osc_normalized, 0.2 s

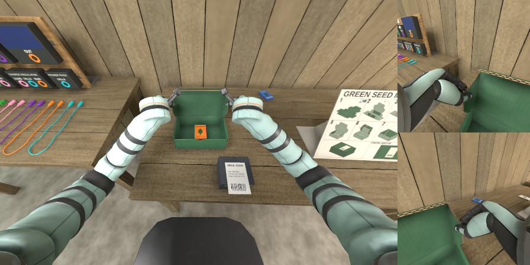R 582 -125 187, 55 44 -71, 63 -77 1, 0, tips 17 35 104, 17 47 106, 4 43 104. L 582 112 186, 55 -44 -71, -64 -77 -1, 0, tips 16 -35 104, 17 -47 105, 2 -43 104. Base. Head 0 44. Camera 151 0 558, 61 0 -80, 0 -100 0

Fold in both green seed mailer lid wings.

[-0.075, 0.049, -0.053, 0.006, 0.000, -0.057, 1.00, 0.000, 0.000, 0.000, 0.000, 0.000, 0.000, 0.000, 0.000, 0.000, -0.077, -0.053, -0.056, 0.001, 0.001, 0.051, 1.00, 0.000, 0.000, 0.000, 0.000, 0.000, 0.000, 0.000, -0.008, 0.006, 0.000, 0.000, 0.000, 0.000, 0.000]
